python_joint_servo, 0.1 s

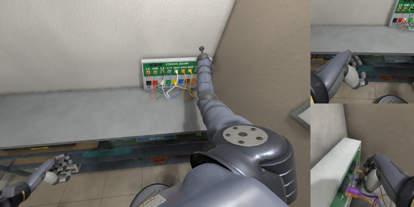R joints 51 41 22 46 -26 -73 88, 528 -805 170, 44 -26 -86, -52 -85 -1, 0, tips 16 36 106, 18 57 108, 6 45 63, -10 44 55, -23 42 50. L joints 75 78 -107 128 51 -20 70, 410 183 90, -10 -57 -82, -98 18 0, 13, tips 17 -27 107, 17 -67 107, 7 -44 74, -10 -40 66, -22 -39 60. Torso joints 751. Base. Head -34 46. Camera 114 -44 604, 58 -39 -72, -56 -83 0
right.servo_j([0.894, 0.721, 0.381, 0.802, -0.446, -1.273, 1.534])
right.gripper.move(0.000)
right.move_thumb(0.016, 0.036, 0.106)
right.move_index(0.018, 0.057, 0.108)
right.move_middle(0.006, 0.045, 0.063)
right.move_ring(-0.010, 0.044, 0.055)
right.move_little(-0.023, 0.042, 0.050)
left.servo_j([1.312, 1.366, -1.862, 2.234, 0.886, -0.344, 1.215])
left.gripper.move(0.013)
left.move_thumb(0.017, -0.027, 0.107)
left.move_index(0.017, -0.067, 0.107)
left.move_middle(0.007, -0.044, 0.074)
left.move_ring(-0.010, -0.040, 0.066)
left.move_little(-0.022, -0.039, 0.060)
torso.move(0.751)
base.move(0.000, 0.000, 0.000)
head.move(-0.599, 0.801)

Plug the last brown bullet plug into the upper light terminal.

right.servo_j([0.952, 0.721, 0.349, 0.722, -0.479, -1.251, 1.575])
right.move_thumb(0.023, 0.059, 0.091)
right.move_index(0.024, 0.034, 0.091)
right.move_little(-0.022, 0.043, 0.050)
left.servo_j([1.313, 1.357, -1.861, 2.228, 0.888, -0.348, 1.216])
left.move_index(0.018, -0.067, 0.107)
left.move_little(-0.021, -0.039, 0.059)
base.move(0.000, 0.000, -0.001)
